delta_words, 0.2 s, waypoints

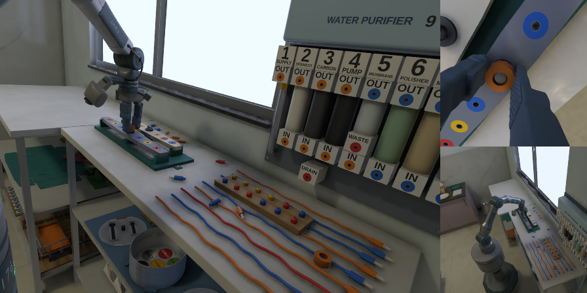R -302 288 890, 0 100 0, -41 0 -91, 30. Base. Camera 1197, 5 33 94, 99 -15 0

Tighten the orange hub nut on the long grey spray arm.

R left 6 up 1 away 5 cw 25 close 5
